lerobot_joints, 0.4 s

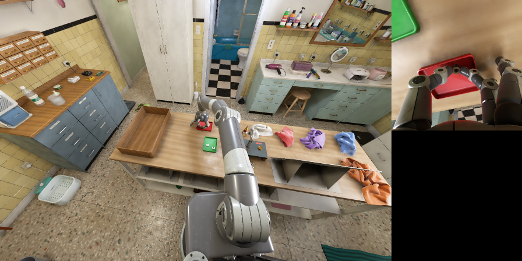R joints 6 81 27 44 -50 70 -60, 797 46 29, 0 0 -100, 56 83 0, 15, tips 0 -21 175, 30 95 176, 0 17 178, -30 95 177. Torso joints 920. Base. Camera 16 152 924, 63 -4 -77, -7 -100 0
{"j1.pos": 6.4, "j2.pos": 80.7, "j3.pos": 26.5, "j4.pos": 44.5, "j5.pos": -50.3, "j6.pos": 70.4, "j7.pos": -60.3, "grip.pos": 10, "thumb_x.pos": 0.0, "thumb_y.pos": -21.1, "thumb_z.pos": 175.2, "index_x.pos": 30.3, "index_y.pos": 94.9, "index_z.pos": 176.3, "middle_x.pos": 0.0, "middle_y.pos": 17.2, "middle_z.pos": 177.8, "ring_x.pos": -30.3, "ring_y.pos": 94.9, "ring_z.pos": 176.5, "t1.pos": 920.2, "forward.pos": 0.0, "left.pos": 0.0, "turn_left.pos": 0.0}

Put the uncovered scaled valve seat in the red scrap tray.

{"j1.pos": 6.4, "j2.pos": 80.7, "j3.pos": 26.5, "j4.pos": 44.5, "j5.pos": -50.3, "j6.pos": 70.3, "j7.pos": -60.7, "grip.pos": 9, "thumb_x.pos": 0.0, "thumb_y.pos": -22.3, "thumb_z.pos": 175.1, "index_x.pos": 30.3, "index_y.pos": 94.5, "index_z.pos": 176.5, "middle_x.pos": 0.0, "middle_y.pos": 17.4, "middle_z.pos": 177.8, "ring_x.pos": -30.3, "ring_y.pos": 95.3, "ring_z.pos": 175.9, "t1.pos": 920.1, "forward.pos": 0.1, "left.pos": 0.0, "turn_left.pos": 0.0}
